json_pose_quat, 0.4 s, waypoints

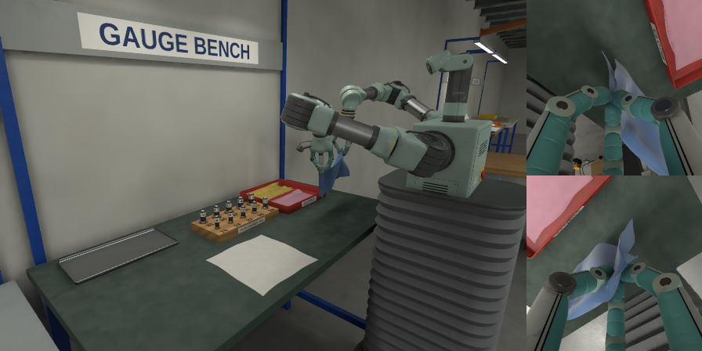R 447 -83 1113, 9 -2 -100, -94 -34 -8, 5, tips 0 -9 146, 8 7 147, -9 8 147. L 439 96 1068, 6 -25 -97, 100 0 6, 5, tips 0 7 146, 10 -7 147, -9 -7 147. Base. Camera -192 1156 1372, 64 -72 -26, -75 -67 0
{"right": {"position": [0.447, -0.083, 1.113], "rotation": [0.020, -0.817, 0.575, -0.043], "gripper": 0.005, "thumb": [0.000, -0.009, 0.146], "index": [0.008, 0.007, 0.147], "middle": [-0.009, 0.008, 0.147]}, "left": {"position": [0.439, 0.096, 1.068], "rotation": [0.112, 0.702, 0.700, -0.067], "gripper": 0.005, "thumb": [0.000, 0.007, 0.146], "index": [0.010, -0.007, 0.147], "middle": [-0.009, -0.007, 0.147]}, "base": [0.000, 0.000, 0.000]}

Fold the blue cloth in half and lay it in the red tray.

{"right": {"position": [0.451, -0.069, 1.135], "rotation": [0.016, -0.894, 0.443, -0.058], "gripper": 0.000, "thumb": [0.000, -0.003, 0.144], "index": [0.009, 0.005, 0.146], "middle": [-0.008, 0.004, 0.147]}, "left": {"position": [0.437, 0.089, 1.048], "rotation": [0.184, 0.686, 0.687, -0.153], "gripper": 0.000, "thumb": [0.000, 0.002, 0.143], "index": [0.009, -0.005, 0.147], "middle": [-0.008, -0.005, 0.147]}}
